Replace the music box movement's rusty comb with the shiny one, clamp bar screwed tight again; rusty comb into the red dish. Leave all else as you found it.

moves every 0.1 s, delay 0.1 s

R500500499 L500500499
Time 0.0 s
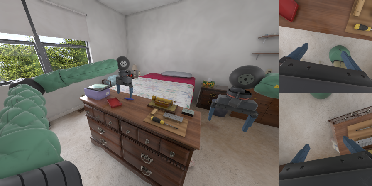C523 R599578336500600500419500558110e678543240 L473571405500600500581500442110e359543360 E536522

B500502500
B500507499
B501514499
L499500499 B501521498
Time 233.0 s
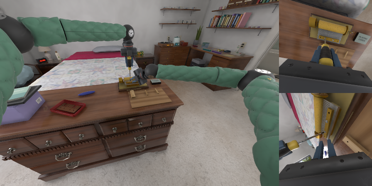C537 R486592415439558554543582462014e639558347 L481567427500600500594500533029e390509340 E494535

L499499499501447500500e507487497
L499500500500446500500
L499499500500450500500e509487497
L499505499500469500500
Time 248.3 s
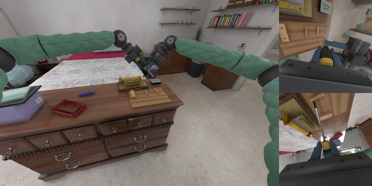C537 R509564405429570493510500400026e650548338 L508559405567574506574433508029e366526333 E494535

hold
hold
hold
L496497498
L490490498
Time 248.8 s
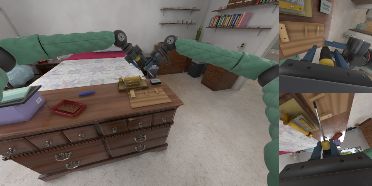C537 R509564405429570493510500401026e650548338 L508559405567574506574433508058e366526333 E494535

L482481497
L476474496
R500503497500499498500 L474470496e487490487
R502507493501499495500 L473470497e487491487
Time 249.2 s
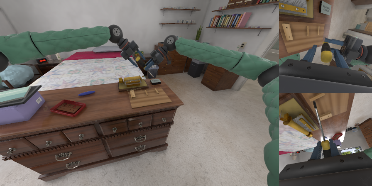C537 R509564405429570493510500401026e650548338 L502552404567574506574433508058e362525330 E494535

R503512489502499491500 L477475497
R505517485502498487500 L482481497
R506520483502498484500 L490489497
R506520482503498483500 L496495498
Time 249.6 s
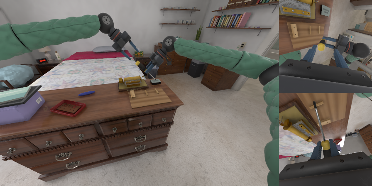C537 R511569401439579493512501401026e649545338 L492541404567574506574433508058e357521324 E494535

R506521481503497483500e492484504
R507521481503497483500
R508520481503498483500
R508521481502498482500
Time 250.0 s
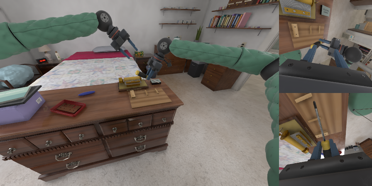C537 R514578394460592495516502401026e647539339 L491540403567574506574433508058e356521324 E494535

R507520482502498483500
R507521481503498483500e486488508
R507524482503498484500e486489508
R506530485502498486500
